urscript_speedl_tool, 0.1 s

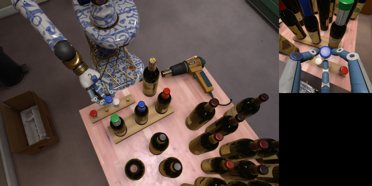R -148 753 297, 57 64 -51, -82 39 -42, 34, tips 0 -26 146, 22 14 146, -20 11 145. Base. Camera 921, -1 92 39, 100 1 0

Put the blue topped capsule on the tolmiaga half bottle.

speedl(in_tool([0.126, -0.179, -0.049, -0.10, 0.03, 0.05]), a=5)
rq_move(198)
set_thumb([0.000, 0.000, 0.000])
set_index([0.014, 0.004, 0.006])
set_middle([0.000, 0.000, 0.000])
set_base([0.000, 0.000, 0.00])
